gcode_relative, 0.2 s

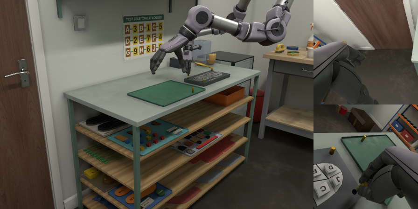R 377 -389 926, -2 4 -100, 27 96 3, 5, tips 15 35 124, 21 55 126, 5 55 125, -12 42 59, -28 39 54. L 592 424 1133, 0 0 -100, -100 0 0, 96, tips 15 12 123, 26 -105 124, 5 -106 125, -16 -106 122, -40 -102 103. Base. Camera 698 1483 1389, -5 -94 -35, -100 5 1

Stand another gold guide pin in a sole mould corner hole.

T1 G91 G1 X-0.2 Y-0.5 Z-11.3 A0.0 B0.0 C0.0 S0.0
